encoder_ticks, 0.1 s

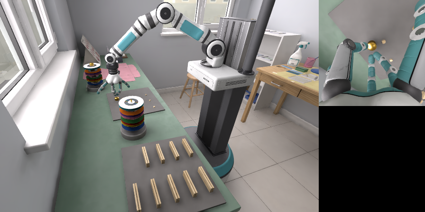R joints 17 53 80 0 47 -119, 668 -183 63, 1 0 -100, -20 98 -1, 18, tips 0 -28 147, 110 -36 130, 7 9 147, -7 9 147, -110 -36 130. Torso joints 650. Base. Camera 720 864 606, -29 -79 -54, -94 33 2
2239,2648,2954,2048,2579,699,18,0,-28,147,110,-36,130,7,9,147,-7,9,147,-110,-36,130,650,0,0,2048

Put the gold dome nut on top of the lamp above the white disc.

2243,2658,2942,2049,2589,703,16,0,-28,147,111,-36,130,6,9,146,-6,9,146,-112,-36,129,651,0,0,2048
